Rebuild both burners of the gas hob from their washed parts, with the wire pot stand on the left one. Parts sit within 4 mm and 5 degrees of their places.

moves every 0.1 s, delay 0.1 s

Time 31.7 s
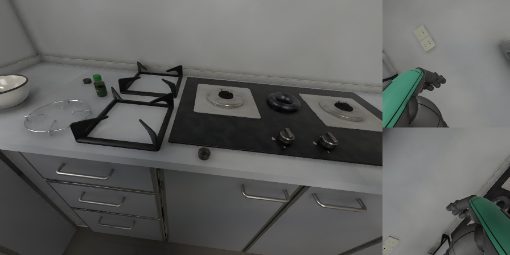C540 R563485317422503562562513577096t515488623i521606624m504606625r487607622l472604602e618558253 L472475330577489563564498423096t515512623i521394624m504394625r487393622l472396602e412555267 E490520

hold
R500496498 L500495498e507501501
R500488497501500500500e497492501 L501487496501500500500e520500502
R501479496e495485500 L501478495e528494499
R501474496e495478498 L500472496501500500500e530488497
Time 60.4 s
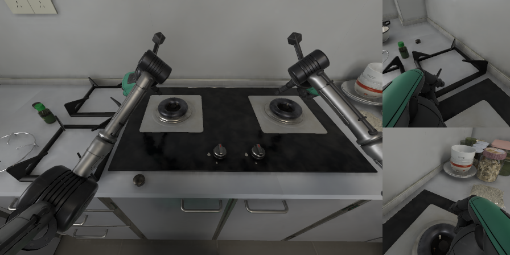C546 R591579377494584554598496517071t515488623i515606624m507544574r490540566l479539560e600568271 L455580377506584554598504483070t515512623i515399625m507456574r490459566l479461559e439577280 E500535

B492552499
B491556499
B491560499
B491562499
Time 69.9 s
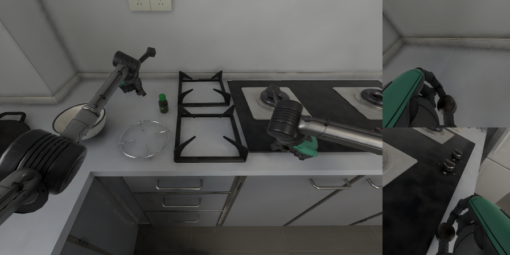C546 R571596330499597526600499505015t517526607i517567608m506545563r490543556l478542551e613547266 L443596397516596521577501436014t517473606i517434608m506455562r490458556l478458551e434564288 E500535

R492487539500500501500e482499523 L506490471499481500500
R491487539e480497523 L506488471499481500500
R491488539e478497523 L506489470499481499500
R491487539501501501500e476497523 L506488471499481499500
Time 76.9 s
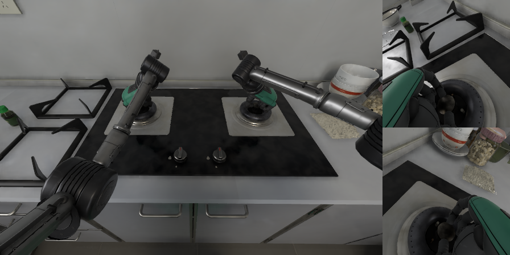C546 R562596374497597526600502504015t517526607i518567607m506545563r490543556l478542551e584546289 L449597375503597525600498496014t517473607i518434608m506455562r490457556l478458551e448574283 E500535

R500502499 L500502500
R500503500 L501503500
R500504500 L501504500
R500505499 L500505499
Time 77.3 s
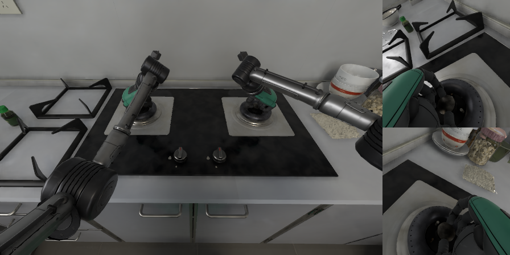C546 R562597374497597526600502503015t517526607i518567607m506545563r490543556l478542551e584547289 L449598375503597525600498496014t517473607i518434608m506455562r490457556l478458551e448574283 E500535

R500506499 L500506499
hold
R500502500
hold
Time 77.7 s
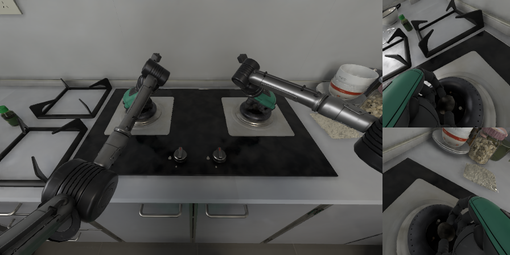C546 R562599374497597526600502503015t517526607i518567607m506545563r490543556l478542551e583548289 L449600375503597526600498497014t517473607i518434608m506455562r490457556l478458551e448575283 E500535

L500502500
Rt500506498i500494497 Lt500495498i500507497
Rt500502499i500498499 Lt500498499i500502499
R500501500t500499500i500501500 L500501500t500501500i500499500
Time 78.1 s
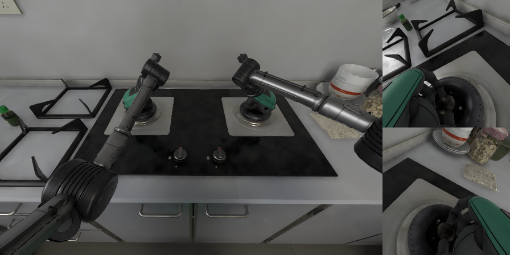C546 R562599374497597526600502504015t517526607i518567607m506545563r490543556l478542551e584548289 L449600375503597526600498496014t517473607i518434608m506455562r490457556l478458551e448575283 E500535

Rt500498500 Lt500502500
R500500500t499497500i500502500 L500500500t499503500i500498500
R500499500t499497500i500503500 L500499500t499503500i500497500
R500497500t499496500i500504500 L500497500t499505500i500494500m500501502r500501501l500501501
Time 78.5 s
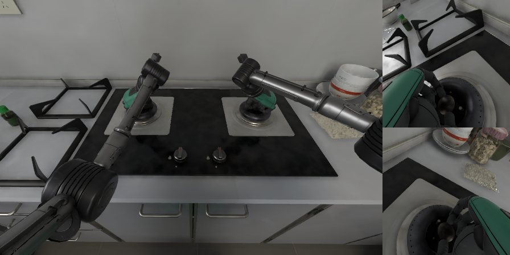C546 R562598374497597526600502504017t517524607i518569607m506545563r490543556l478542551e584547289 L449600375503597525600498496017t517476607i518432608m506455562r490457556l478458551e448574283 E500535

R499489500t499496500 L500489500t499505500i499496500m500501506r500501502l500500503
R499480500t500497500m500500501 L500480500t499503500m500502507r500502506l500501504
R500470500t500499500i499501500m500499505r500499502l500500503 L500470500t500500499m500501507r500501504l501502506
R500465500t500501500m500498507r500498506l501498505e502483502 L500466500m500500506l501502503
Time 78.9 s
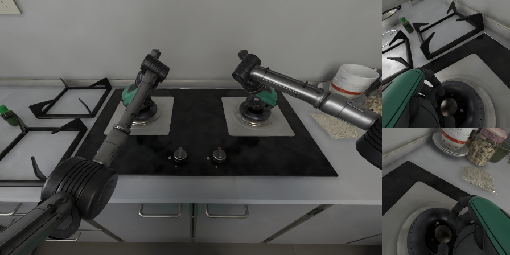C546 R562593374497597526600502504023t516520607i518572607m506545564r490543556l478542551e584545289 L449594375503597525600498496023t516480607i517428608m506457569r490459560l478459555e448572284 E500535

R500468500m500499507r500499504l501497504 L500468500t500499500r501502503l501500502
R500475500m500500506r500498506l501498504 L500475500t500499500r501502503l500500502
R500486500r500499505l500500503 L500486500r500501503
Rl500500503 L500495500m500500501
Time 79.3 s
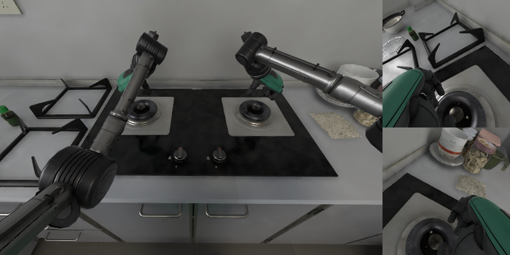C546 R562581374497597526600502504022t516521607i517573607m506543573r490540563l479539557e584540290 L449582375503597525600498497022t516479606i517428608m506457573r491461564l478460558e449568287 E500535

Rr500500502 Lr500499502l501501501
Rm500500501
Rl500500501
Lt501502504i499496506
Lt501510513i498486514
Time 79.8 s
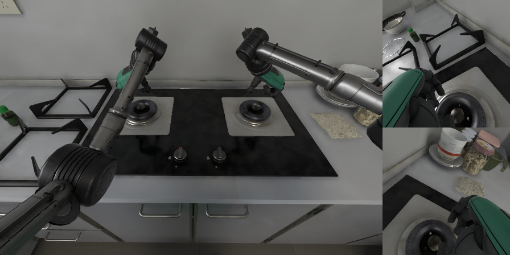C546 R562580374497597526600502504022t516521607i517573607m506543574r490540566l478539560e584540290 L449582375503597525600498497022t517479607i516427610m506457574r491460566l479461560e449568287 E500535

Lt501522517i498475515
Lt500529512i500473508
Lt500523504i501484502
Lt498511499i501494499
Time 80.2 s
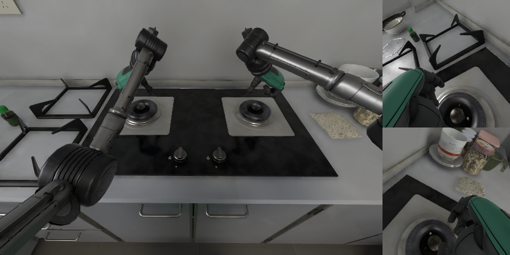C546 R562580374497597526600502504022t516521607i517573607m506543574r490540566l478539560e584540290 L449582375503597525600498497064t517506625i515397624m506457574r491460566l479461560e449568287 E500535

Lt498504499
hold
Li500499500
Rt501499502i499502504
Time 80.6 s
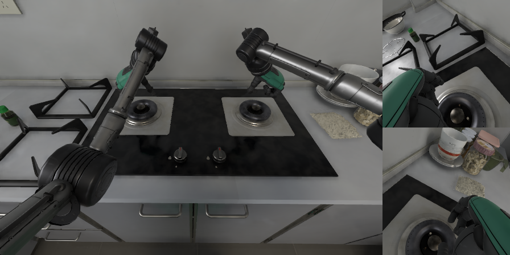C546 R562580374497597526600502504022t516521607i517573607m506543574r490540566l478539560e584540290 L449582375503597525600498497072t516512623i515394624m506457574r491460566l479461560e449568287 E500535

Rt501492511i498511513
Rt501480517i498523517
Rt500472513i499525511
Rt499476505i501519502
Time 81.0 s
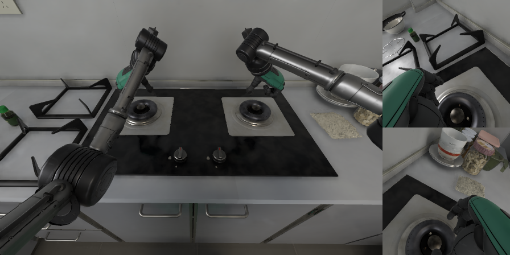C546 R562580374497597526600502504046t518507622i514592624m506543574r490540566l478539560e584540290 L449582375503597525600498497072t515513623i515394624m506457574r491460566l479461560e449568287 E500535

Rt498486500
hold
hold
hold
B500502502
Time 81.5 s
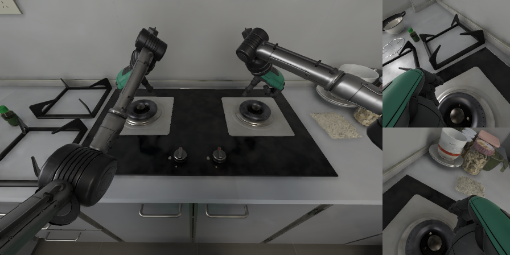C546 R562580374497597526600502504071t516488623i515605624m506543574r490540566l478539560e584540290 L449582375503597525600498497072t515513623i515394624m506457574r491460566l479461560e449568287 E500535

B498509511
B496519523
B494529536
B492539547
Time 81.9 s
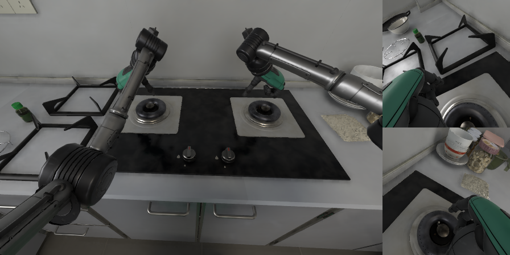C546 R562581374497597525600502504071t516488623i515605624m506543574r490540566l478539560e586540289 L449581375502597525600499497072t515513623i515394624m506457574r491460566l479461560e450568288 E500535

B489547557
B488552564
B487555568
B486557570
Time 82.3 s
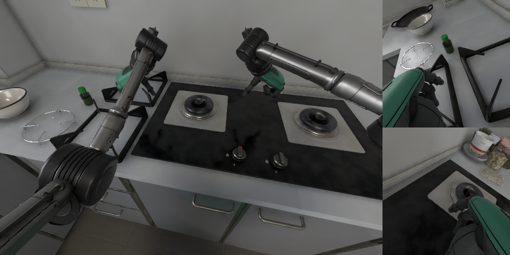C546 R562580374497597525600502504071t516488623i515605624m506543574r490540566l478539560e589540288 L449582375502597525600498497072t515513623i515394624m506457574r491460566l479461560e454568288 E500535

B486556570
B487553566
B488548560
B490542551
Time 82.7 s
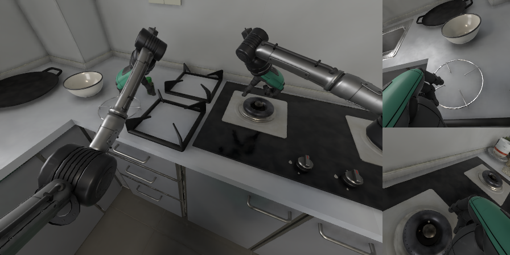C546 R562580374498597525600501504071t516488623i515605624m506543574r490540566l478539560e589540288 L449582375503597525600498497072t515513623i515394624m506457574r491460566l479461560e454568288 E500535

B493533540
B496523528
B498512515
hold
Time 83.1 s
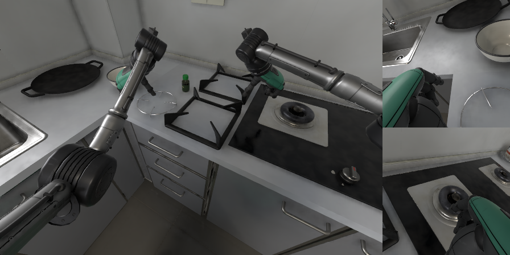C546 R562580374498597526600501504071t516488623i515605624m506543574r490540566l478539560e585540290 L449582375503597525600498496072t515513623i515394624m506457574r491460566l479461560e450568287 E500535

hold
hold
hold
hold
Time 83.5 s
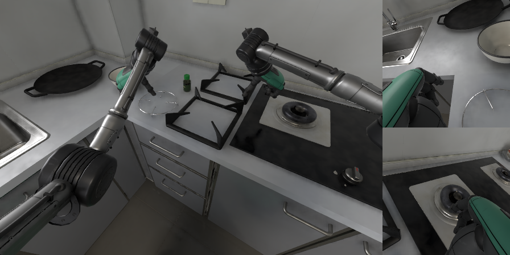C546 R562580374497597526600502504071t516488623i515605624m506543574r490540566l478539560e584540290 L449582375503597525600498496072t515513623i515394624m506457574r491460566l479461560e449568287 E500535

hold
Rt500503501i500498501 Lt499497501
R499500500499496498500t500511501i500489501 L503499498501503500500t500489502i500506502
R497499500497492496500t499516501i499484501 L505500497502506499500t500484502i500511502
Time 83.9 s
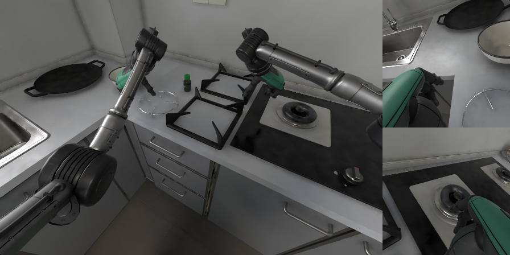C546 R562580374498597525600501504069t516490624i515604624m506543574r490540566l478539560e584540290 L449582375503597525600498496070t515511623i515395624m506457574r491460566l479461560e448568287 E500535

R495499501496488494500t499513500i499487500 L506500496502509499500t500487500i500512501
R493499501496485493500t500511500i500489500 L508500495502510499500t500491500i500511500
R493500501495484492500t500512500i500487500 L509500494503511498500t500491499i500510499
R494500501495484492500t500514500i500487500 L510500494503512498500t500488500i500511500
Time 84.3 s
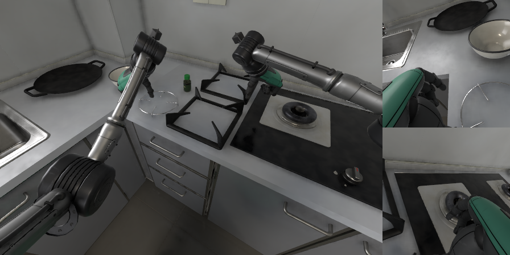C546 R560580375504598519596492526039t515509624i515583625m506543574r490540566l478539560e584539290 L453582373509595529598497481044t515493625i515412625m506457574r491460566l479461560e447574283 E500535

R493500501495484493500t500512500i500490500 L510501494503513498500t500488500i500512500
R494500501496485493500i500495500 L509501494503513499500t500490500i500512500
R493499501496484492500t500501500i500497500 L509500494503513499500t500498500i500504500m500500499
R493500501495484492500t500498500i500499500 L510499494503512498500t500502500i500501500m500499500
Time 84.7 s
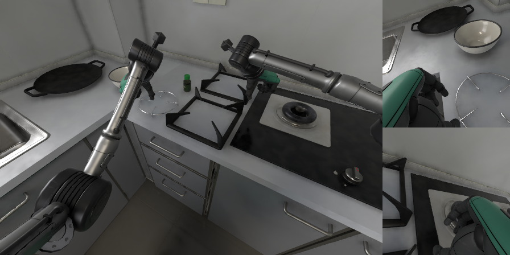C546 R557581375510598514588485546023t515520624i515573625m506543574r490540566l478539560e585538290 L457582371515594530593497464025t515481625i515425625m506457574r491460566l479461560e445578280 E500535

R493500501495484493500t500503499i500494499m500500499l501500499e502494500 L510500494503512498500t500498500i500503500e487509492
R493500501495484493500t500502500i500499500m500501500l501500500e502493499 L509501494503512498500t500496499i500505499e480506493
R493499501495484492500t500505500i500496500 L509500494503513498500t500498500i500502500e478504494
R493500500495484492500t500500501i500502500m500500501 L510500494503513498500t500498500i500502500e478503494
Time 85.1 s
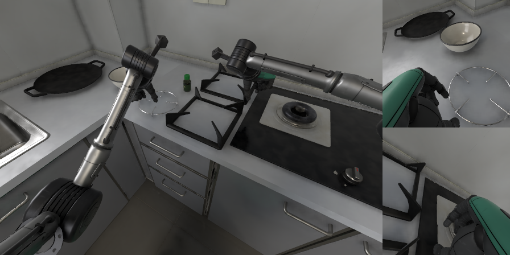C546 R555581375518598510572479566020t515522624i515570625m507544574r490540566l479539559e585536290 L461582369523592531585496448022t515479624i515428625m506456574r491460566l479461560e439582276 E500535

R493501500495485493500t500499500i500502500 L510501494503513498500t500493499i500507499m500500498r499499499l500499498e479502494
R493500501496485493500 L510500495503513498500t500498500i500502500m500501500r499500500l500499500e484503493
R493500501496484493500 L509500495503512498500t500501500i500498500
R494500500495484492500 L510501494503512498500m500500501r500500501l500501501
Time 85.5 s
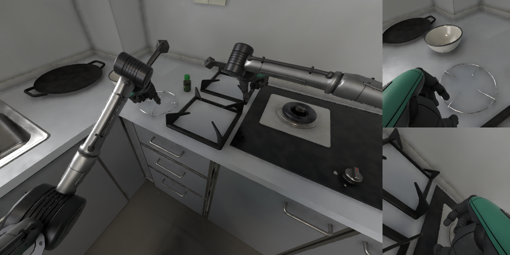C546 R552581376529595509549477584021t515521624i515572625m507543575r490540566l479539560e586535289 L466582367532590530572497431018t515477624i515430625m506457574r490460566l479460559e431584273 E500535

R494500500495484493500 L510500494504513498500
R493501500495484493500 L509500495504513498500
R493501500495484493500 L509500495503512498500
R493500500495484492500 L509500495503512499500
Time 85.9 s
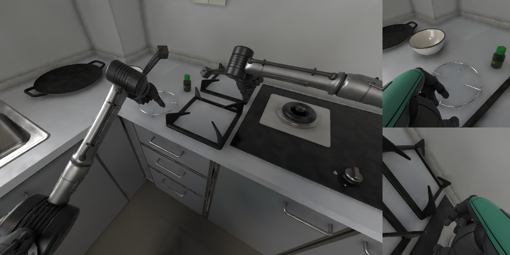C546 R549581376536593509529479594022t515521624i515572625m507543575r490540566l479539560e587534289 L470582365538588528560499420021t515478624i515428625m506456574r490460566l478461560e428586270 E500535

R494500500496484492500 L509500495503512499500
R493500500496484493500 L510500494503513498500
R493500500495485493500e502494499 L510500495503513498500
R494500500495485493500e502493499 L509500495503512498500
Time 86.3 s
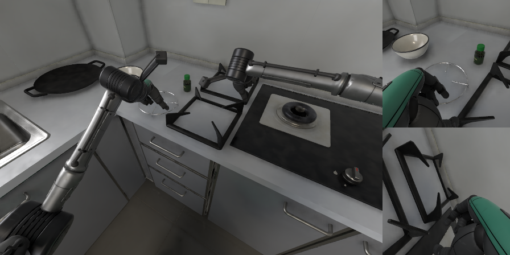C546 R547581376544589513503484599022t515521624i515572625m507543575r490540566l479539560e588533288 L475583362545586524544502410021t515478624i515428625m506456574r490460566l478461560e426588267 E500535

R494500500495485493500 L508500495503511498500
R494500500495485493500 L508500496503510498500
R495500500496488494500 L507500497502508499500
R497500500498491496500 L504500498502506499500
